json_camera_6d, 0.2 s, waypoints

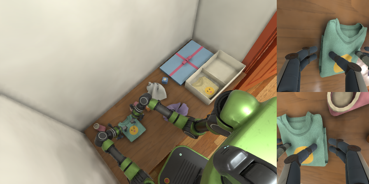R -9 211 1268, -1 56 83, 75 -54 38, 29, tips 0 -24 145, 12 23 147, -12 23 146. L -112 302 1242, 30 28 91, 69 -73 0, 30, tips 0 24 146, 12 -23 147, -12 -23 147. Base. Camera 1257, -15 -43 -89
{"right": {"position": [-0.009, 0.211, 1.268], "rotation": [-0.659, -0.627, 0.415, 0.752, -0.542, 0.376], "gripper": 0.029, "thumb": [0.000, -0.024, 0.145], "index": [0.012, 0.023, 0.147], "middle": [-0.012, 0.023, 0.146]}, "left": {"position": [-0.112, 0.302, 1.242], "rotation": [-0.662, -0.626, 0.413, 0.686, -0.727, -0.003], "gripper": 0.030, "thumb": [0.000, 0.024, 0.146], "index": [0.012, -0.023, 0.147], "middle": [-0.012, -0.023, 0.147]}, "base": [0.000, 0.000, 0.000]}

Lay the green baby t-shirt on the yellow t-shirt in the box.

{"right": {"position": [-0.009, 0.214, 1.274], "rotation": [-0.660, -0.628, 0.413, 0.751, -0.529, 0.395], "gripper": 0.030, "thumb": [0.000, -0.024, 0.145], "index": [0.012, 0.023, 0.146], "middle": [-0.012, 0.023, 0.146]}, "left": {"position": [-0.112, 0.306, 1.248], "rotation": [-0.663, -0.628, 0.407, 0.681, -0.732, -0.020], "gripper": 0.030, "thumb": [0.000, 0.024, 0.145], "index": [0.012, -0.023, 0.147], "middle": [-0.012, -0.023, 0.147]}, "base": [0.000, 0.000, 0.000]}
